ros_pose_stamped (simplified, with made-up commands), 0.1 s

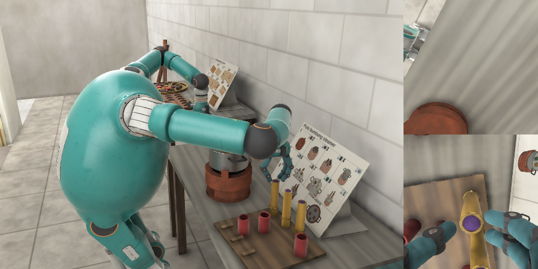R 488 -223 168, -1 0 -100, 100 -2 -1, 30, tips 0 -24 145, 12 23 146, -12 23 146. L 363 245 191, 0 2 -100, 87 50 1, 126, tips 0 95 132, 12 -93 134, -12 -93 134. Base. Camera -85 -1190 769, 28 89 -37, 95 -30 -2
right_pose: {position: {x: 0.4885, y: -0.2226, z: 0.1680}, orientation: {x: -0.715, y: -0.699, z: 0.002, w: 0.003}}
right_gripper: {position: 0.0298}
right_thumb: {thumb_x: 0.0000, thumb_y: -0.0240, thumb_z: 0.1449}
right_index: {index_x: 0.0115, index_y: 0.0228, index_z: 0.1463}
right_middle: {middle_x: -0.0115, middle_y: 0.0229, middle_z: 0.1462}
left_pose: {position: {x: 0.3627, y: 0.2449, z: 0.1906}, orientation: {x: -0.499, y: -0.866, z: -0.010, w: 0.004}}
left_gripper: {position: 0.1261}
left_thumb: {thumb_x: 0.0000, thumb_y: 0.0945, thumb_z: 0.1320}
left_index: {index_x: 0.0115, index_y: -0.0927, index_z: 0.1342}
left_middle: {middle_x: -0.0115, middle_y: -0.0926, middle_z: 0.1342}
base: {forward: 0.0000, left: 0.0000, turn_left: 0.000}

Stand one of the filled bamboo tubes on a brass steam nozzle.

right_pose: {position: {x: 0.4884, y: -0.2224, z: 0.1533}, orientation: {x: -0.715, y: -0.700, z: 0.001, w: 0.002}}
right_gripper: {position: 0.0301}
right_thumb: {thumb_x: 0.0000, thumb_y: -0.0236, thumb_z: 0.1450}
right_index: {index_x: 0.0115, index_y: 0.0228, index_z: 0.1464}
right_middle: {middle_x: -0.0115, middle_y: 0.0232, middle_z: 0.1463}
left_pose: {position: {x: 0.3630, y: 0.2447, z: 0.1904}, orientation: {x: -0.499, y: -0.866, z: -0.010, w: 0.004}}
left_thumb: {thumb_x: 0.0000, thumb_y: 0.0952, thumb_z: 0.1314}
left_index: {index_x: 0.0115, index_y: -0.0935, index_z: 0.1341}
left_middle: {middle_x: -0.0115, middle_y: -0.0936, middle_z: 0.1340}
base: {forward: 0.0000, left: -0.0002, turn_left: 0.000}
